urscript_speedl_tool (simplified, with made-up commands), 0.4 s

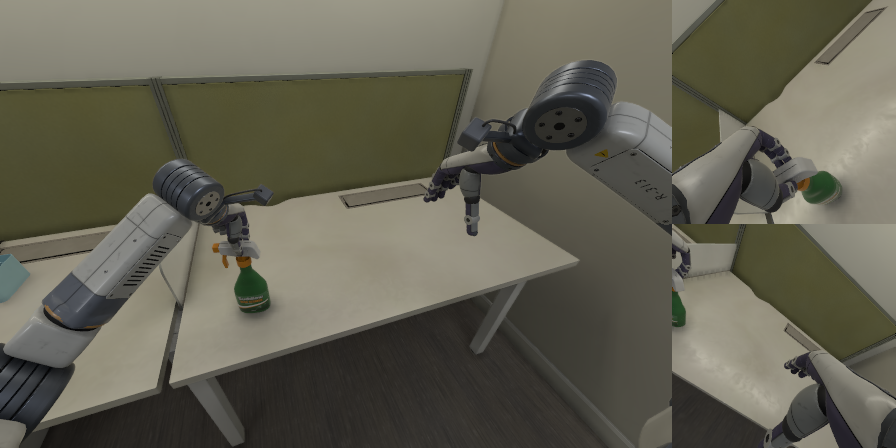R 209 251 400, 0 100 0, -31 0 95, 96, tips 15 -12 123, 21 106 124, 4 106 125, -13 107 122, -28 104 102. L -215 371 447, 0 100 0, 14 0 -99, 18, tips 15 -28 124, 23 -62 125, 7 -62 125, -10 -43 56, -22 -42 51. Base. Head -18 35. Camera 1337, 0 57 82, 100 0 0

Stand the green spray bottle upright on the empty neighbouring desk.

right: speedl(in_tool([0.000, 0.000, 0.000, 0.00, 0.00, 0.00]), a=5)
right: rq_move(0)
right: set_thumb([0.000, 0.000, 0.000])
right: set_index([0.000, 0.000, 0.000])
right: set_middle([0.000, 0.000, 0.000])
right: set_ring([0.000, 0.000, 0.000])
right: set_little([0.000, 0.000, 0.000])
left: speedl(in_tool([0.000, 0.000, 0.003, 0.00, 0.00, 0.00]), a=5)
left: rq_move(171)
left: set_thumb([-0.005, 0.070, 0.017])
left: set_index([0.004, -0.049, 0.009])
left: set_middle([0.002, -0.044, 0.009])
left: set_ring([0.000, 0.002, 0.003])
left: set_little([0.000, 0.000, 0.000])
set_base([0.000, 0.000, 0.000])
set_head([0.00, 0.00])
